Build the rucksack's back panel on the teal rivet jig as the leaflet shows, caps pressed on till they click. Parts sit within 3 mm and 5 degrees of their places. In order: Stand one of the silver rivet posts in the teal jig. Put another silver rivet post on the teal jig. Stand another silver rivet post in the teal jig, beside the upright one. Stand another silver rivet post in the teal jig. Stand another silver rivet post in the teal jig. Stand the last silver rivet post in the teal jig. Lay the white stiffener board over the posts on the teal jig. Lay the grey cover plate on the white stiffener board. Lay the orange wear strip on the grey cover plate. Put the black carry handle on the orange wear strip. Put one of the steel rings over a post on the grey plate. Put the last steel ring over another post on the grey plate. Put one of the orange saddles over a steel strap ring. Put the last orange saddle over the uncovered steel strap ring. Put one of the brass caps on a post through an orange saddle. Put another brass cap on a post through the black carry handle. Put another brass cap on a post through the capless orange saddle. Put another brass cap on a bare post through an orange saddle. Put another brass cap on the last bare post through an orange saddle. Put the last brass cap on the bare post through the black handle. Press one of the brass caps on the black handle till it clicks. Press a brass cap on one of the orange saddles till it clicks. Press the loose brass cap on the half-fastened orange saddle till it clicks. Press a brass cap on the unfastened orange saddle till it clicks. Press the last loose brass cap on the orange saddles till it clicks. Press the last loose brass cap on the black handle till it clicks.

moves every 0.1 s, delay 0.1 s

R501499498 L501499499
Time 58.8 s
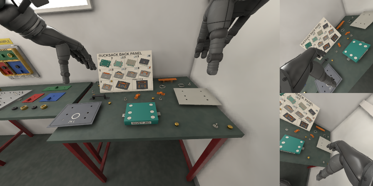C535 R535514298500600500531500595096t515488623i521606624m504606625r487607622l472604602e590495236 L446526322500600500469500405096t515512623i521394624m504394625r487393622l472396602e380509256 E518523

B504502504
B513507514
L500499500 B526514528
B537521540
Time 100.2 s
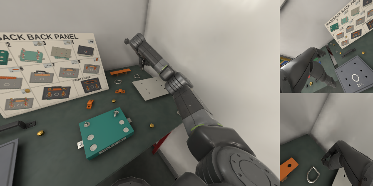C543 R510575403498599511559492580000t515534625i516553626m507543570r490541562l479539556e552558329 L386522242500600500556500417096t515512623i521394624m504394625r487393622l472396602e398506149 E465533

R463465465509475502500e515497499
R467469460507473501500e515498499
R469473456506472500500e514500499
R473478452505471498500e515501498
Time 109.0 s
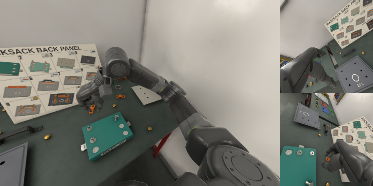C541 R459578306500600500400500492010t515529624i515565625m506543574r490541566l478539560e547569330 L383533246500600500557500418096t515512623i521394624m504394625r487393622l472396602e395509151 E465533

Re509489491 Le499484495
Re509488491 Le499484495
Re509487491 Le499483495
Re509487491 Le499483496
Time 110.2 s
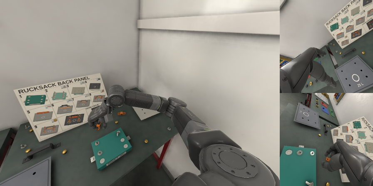C535 R450609318500600500400500491010t515529624i515565625m506543574r490541566l478539560e547584332 L374564258500600500557500418096t515512623i521394624m504394625r487393622l472396602e386518159 E465533

Re505486493 L501499500e498483499
Re504486493 L501498500e498483500
R501499500e504486493 Le498482500
Re504486493 Le498482501
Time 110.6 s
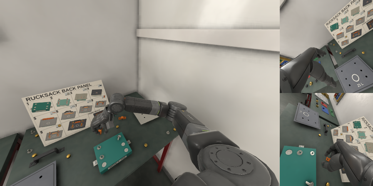C534 R448618321500600500400500491010t515529624i515565625m506543574r490541566l478539560e548588332 L373573260500600500557500418096t515512623i521394624m504394625r487393622l472396602e384521161 E465533

Re503486494 Le497482501
R501499500e503487494 Le497484501
Re502489495 Le498487501
Re502491497 Le498489501
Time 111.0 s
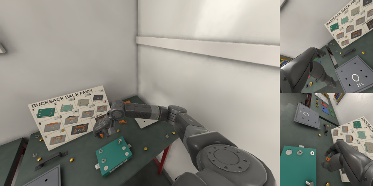C534 R447628322500600500400500491010t515529624i515565625m506543574r490541566l478539560e548592331 L372582261500600500557500418096t515512623i521394624m504394625r487393622l472396602e382523163 E465533

Re501493497 Le499492501
Re501494498 L501497500e499493501
R501498500 Le499495500
hold
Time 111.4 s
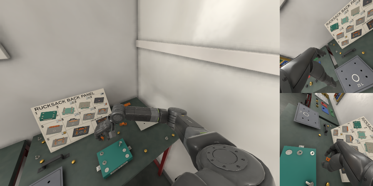C533 R447632322500600500400500491010t515529624i515565625m506543574r490541566l478539560e548594330 L371586262500600500557500418096t515512623i521394624m504394625r487393622l472396602e381525164 E465533

hold
hold
hold
hold
Rt500497501i500505501
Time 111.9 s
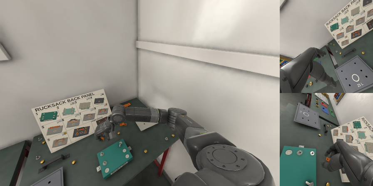C533 R447632322500600500400500491010t515529624i515565625m506543574r490541566l478539560e548594330 L371587262500600500557500418096t515512623i521394624m504394625r487393622l472396602e381525164 E465533

Rt499485502i499518502
Rt500471501i500531501
Rt500465498i500533497
Rt501473497i501523496
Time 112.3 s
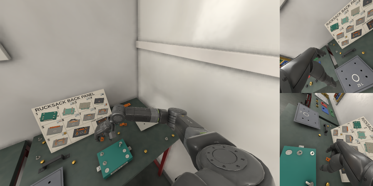C533 R447632322500600500400500491052t515502626i515596627m506543574r490541566l478539560e548594330 L371587262500600500557500418096t515512623i521394624m504394625r487393622l472396602e381525164 E465533

hold
hold
hold
hold
R500499506503500502500t500507502i500498501
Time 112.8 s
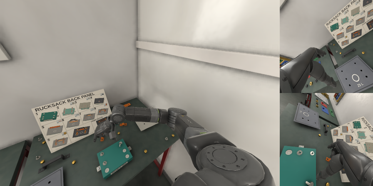C533 R447632322500600500400500491071t516488623i515606624m506543574r490541566l478539560e548594330 L371587262500600500557500418096t515512623i521394624m504394625r487393622l472396602e381525164 E465533

R499501512506500504500t500513502i500493502
R501510519511500507500t500515500i500489501
R504520522514500509500t500511497i500488501
R507525518516501509500t499509491i499488494
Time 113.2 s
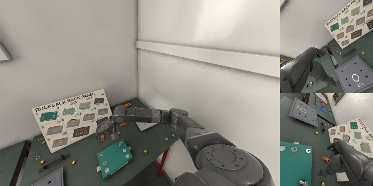C533 R447636330492599513401493491050t516504624i515594625m506543574r490541566l478539560e552596329 L371587262500600500557500418096t515512623i521394624m504394625r487393622l472396602e381525164 E465533

R510524510517502509500t500511484i500488488
R514521498518503507500t500509486i501488483
R518516489519504505500t501510490i502490488
R523509483519506501500t501510496i501490494
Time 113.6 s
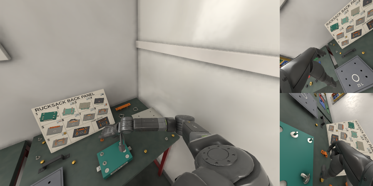C533 R451645331484592537401486492029t516516608i516577609m506543574r490541566l478539560e561603322 L371587262500600500557500418096t515512623i521394624m504394625r487393622l472396602e381525164 E465533

R527503482519508497500t500502500i500499500
R530499484518508494500t501511497i502489496m500500498r500500498l501500498
R529497488516508491500t500501500i500497500m500501500r500499500l501500500 L501499500
R524499495512506491500t500501500m500500501
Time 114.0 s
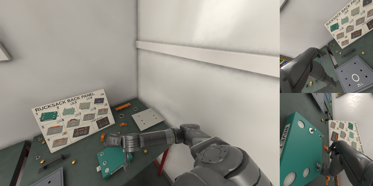C533 R463645326495581559400494500015t517526606i518568606m506544573r490540565l479539559e566609316 L371587262500600500557500418096t515512623i521394624m504394625r487393622l472396602e381525164 E465533

R515501501508504493500t500498501i500501501m500500501l500500501
R508502503504502496500t501508497i502490496m500500498r500501499l500500499
Rt500501500i500500499m500500499r500501500l499500500
Ri499503501m500500501l500500501
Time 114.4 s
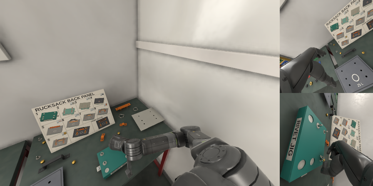C533 R467646326502576564400500503011t517528605i518564605m506544573r491540565l479539559e566610314 L371587262500600500557500418096t515512623i521394624m504394625r487393622l472396602e381525164 E465533

Rl500500501
Rm500500501
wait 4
R500500501
hold
hold
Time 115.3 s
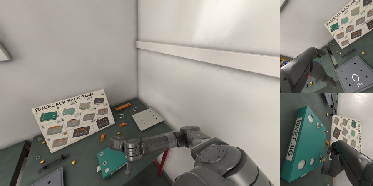C533 R467646326502576564400500503017t517525607i517570608m506544574r491541566l479539560e566610315 L371587262500600500557500418096t515512623i521394624m504394625r487393622l472396602e381525164 E465533

hold
R501505500
R501509500
R501511500
R501510500500501500500
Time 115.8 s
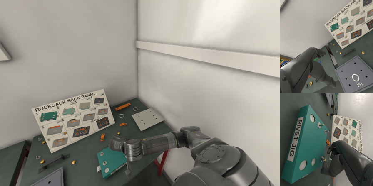C533 R467648326502576564400500503017t517525607i517570608m506544574r491541566l479539560e566611314 L371587262500600500557500418096t515512623i521394624m504394625r487393622l472396602e381525164 E465533

R501507500
R500504500
R500502501
hold
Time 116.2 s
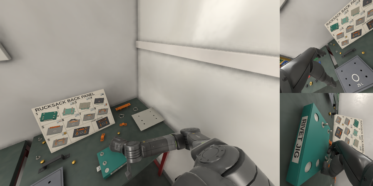C533 R467651326503576564400500504017t517525607i517570608m506544574r491541566l479539560e566612313 L371587262500600500557500418096t515512623i521394624m504394625r487393622l472396602e381525164 E465533

hold
hold
Rt501499500
R501500500
hold
hold
Rt501505500i501495500
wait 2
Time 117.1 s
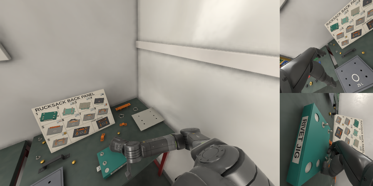C533 R467651326502576564400500504013t517527606i518566608m506543574r491541566l479539560e566612313 L371587262500600500557500418096t515512623i521394624m504394625r487393622l472396602e381525164 E465533

Ri500495500
Rt500501500
Rt500502500i500495500
Rt500503500i500495500
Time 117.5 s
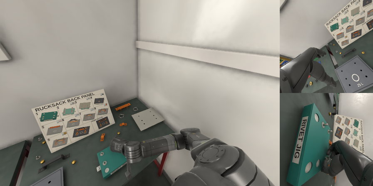C533 R467651326502576564400500504008t517530606i518562608m506543574r491541566l479539560e566612313 L371587262500600500557500418096t515512623i521394624m504394625r487393622l472396602e381525164 E465533

Rt500503500
Rt500503500i500495500
Rt500503500i500495500
Rt500503500
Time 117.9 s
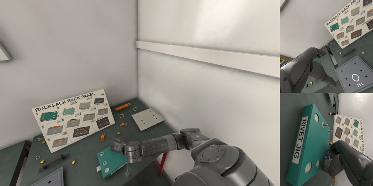C533 R467651326502576564400500504002t517533606i518557608m506543574r491541566l479539560e566612313 L371587262500600500557500418096t515512623i521394624m504394625r487393622l472396602e381525164 E465533

Rt500503500i500495500
Rt500503500
Rt500503500i500496500
Rt500500499i500499499m500500499l500500499
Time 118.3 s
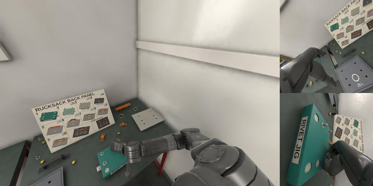C533 R467651326502576564400500504000t517536607i519554608m506543574r491541566l479539560e566612313 L371587262500600500557500418096t515512623i521394624m504394625r487393622l472396602e381525164 E465533

Rm500500497r500500498l500500498
Rt501502499i501497499r499500497l500500497
Rm500500497
Ri500498500r500500498l501501498
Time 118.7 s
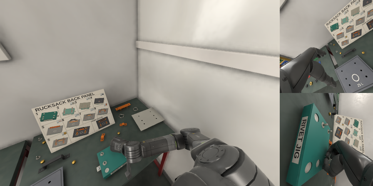C533 R467651326502576564400500504000t517535606i519554608m506543571r490541563l478539557e566612313 L371587262500600500557500418096t515512623i521394624m504394625r487393622l472396602e381525164 E465533

Rm500500498
hold
hold
R501497501
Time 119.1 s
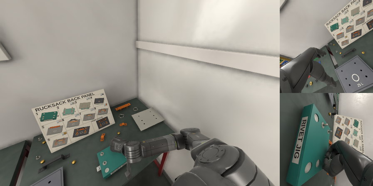C533 R467651326502576564400500504000t517535607i519554608m506543569r490541562l479540556e566612313 L371587262500600500557500418096t515512623i521394624m504394625r487393622l472396602e381525164 E465533

R501494501499500500500
R500490501496505500500
R499488501491511501500
R497489500486516502500
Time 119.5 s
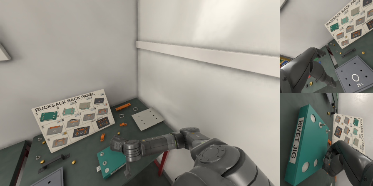C533 R467648326506580559401500511000t518536607i519554608m506543569r490541562l479540556e564612313 L371587262500600500557500418096t515512623i521394624m504394625r487393622l472396602e381525164 E465533

R497492500482520504500e483504499
R498495500481522505500
R499496501481523506500
R500498500481523508500
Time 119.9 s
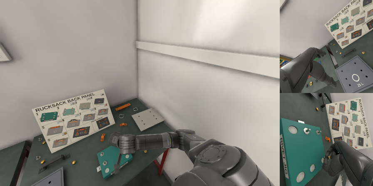C533 R466647325514592538406500535000t518536607i519554608m506543569r490541562l479540556e559615313 L371587262500600500557500418096t515512623i521394624m504394625r487393622l472396602e381525164 E465533

R500497500482523510500
R501498500484522511500
R501498500485522512500
R501499499485522513500
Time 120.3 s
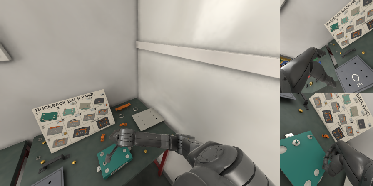C533 R466646324506600507425500566000t518536607i519554608m506543569r490541562l479540556e557620307 L371587262500600500557500418096t515512623i521394624m504394625r487393622l472396602e381525164 E465533

R501499499486523515500
R502500499488522516500
R502500499489522516500
R502501498491522517500
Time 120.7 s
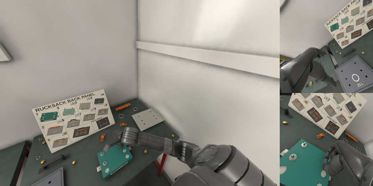C533 R465646322484598490449500586000t518536607i519554608m506543569r490541562l479540556e560625299 L371587262500600500557500418096t515512623i521394624m504394625r487393622l472396602e381525164 E465533

R502501497492523518500
R503502496493523519500
R503502496495522519500
R503504496496522519500e510511458
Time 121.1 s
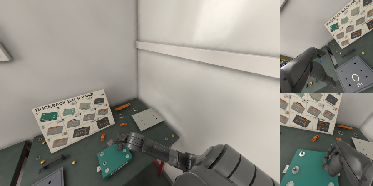C533 R465647321456589490478500598000t518536607i519554608m506543569r490541562l479540556e564630284 L371587262500600500557500418096t515512623i521394624m504394625r487393622l472396602e381525164 E465533

R502505496498520519500
R501506497499516515500
R501507497500511510500
R500507499500506505500
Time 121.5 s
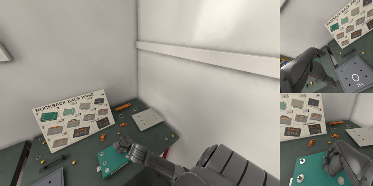C533 R464649320437578501501500600000t518536607i519554608m506543569r490541562l479540556e566634269 L371587262500600500557500418096t515512623i521394624m504394625r487393622l472396602e381525164 E465533

R501507501
R501506502
hold
R500502501t499502499i500497499r500500499
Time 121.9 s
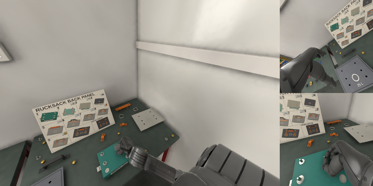C533 R464651320436577502503500600000t518536607i519553608m506543569r490541562l479540556e567634267 L371587262500600500557500418096t515512623i521394624m504394625r487393622l472396602e381525164 E465533

hold
hold
Rt500502499
hold
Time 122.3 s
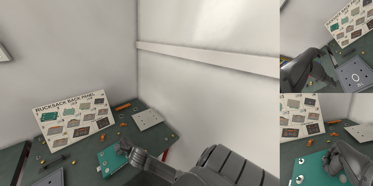C533 R464651320436577502503500600000t517536606i519553608m506543569r490541562l479540556e567634267 L371587262500600500557500418096t515512623i521394624m504394625r487393622l472396602e381525164 E465533

hold
Rt500501499i500499499
Rt500499500i500499500
Ri500501500
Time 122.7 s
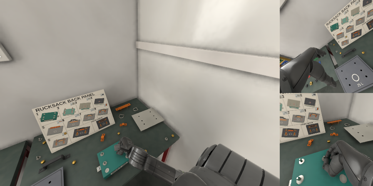C533 R464651320436577502503500600000t517536606i519553608m506543569r490541561l479540556e567634267 L371587262500600500557500418096t515512623i521394624m504394625r487393622l472396602e381525164 E465533

Rt500498500i500502500
Rt500497500i500503500
Rt500496500i499504500
Rt500492501i498511500m500500502r500500502l500499501
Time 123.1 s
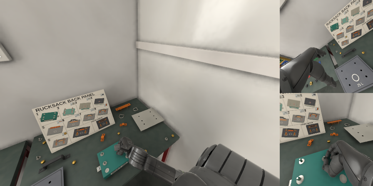C533 R464651320436577502503500600001t517533606i519556608m506543569r490541561l479540556e567634267 L371587262500600500557500418096t515512623i521394624m504394625r487393622l472396602e381525164 E465533

Rt500488501i498514499l500500502
Rt500492501i499511500m500500502l500500502
Rt500497500m500500503r500500502l500500502
Rt500501499
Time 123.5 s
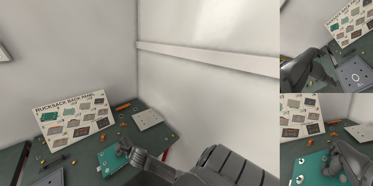C533 R464651320436577502503500600018t517524607i517569608m506543573r490540564l479540558e567634267 L371587262500600500557500418096t515512623i521394624m504394625r487393622l472396602e381525164 E465533

Rm500500502r500500502
R501498501l500499501
R501494501
R501491501
R500489501
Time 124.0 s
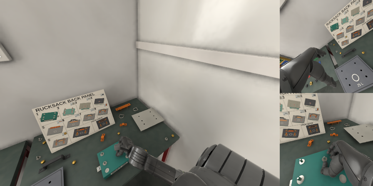C533 R464649320436577502503500600017t517525606i517569608m506543574r490540566l479539560e566634267 L371587262500600500557500418096t515512623i521394624m504394625r487393622l472396602e381525164 E465533

R500492501
R500495501
hold
hold
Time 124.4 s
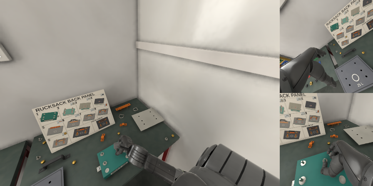C533 R464647320436577502503500600017t517525606i517569608m506543574r490540566l479539560e566634268 L371587262500600500557500418096t515512623i521394624m504394625r487393622l472396602e381525164 E465533

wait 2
R501491501
R501482501
R501477501e495501509
R500480501e495500509
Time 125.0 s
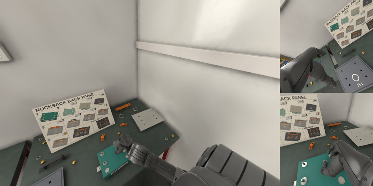C533 R464642320436577502503500600017t517525606i517569608m506543574r490540566l479539560e564634270 L371587262500600500557500418096t515512623i521394624m504394625r487393622l472396602e381525164 E465533

R500487501e496500506
Re498500502
hold
hold
hold
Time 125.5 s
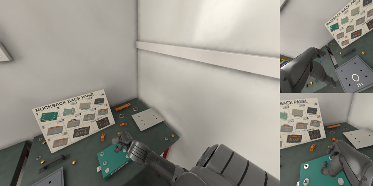C533 R464638320436577502503500600017t517525606i517569608m506543574r490540566l479539560e563634271 L371587262500600500557500418096t515512623i521394624m504394625r487393622l472396602e381525164 E465533

Rt501498504i499504505
Rt501488513i498515514
Rt500475518i498527516
Rt498468512i499529509
Rt499477504
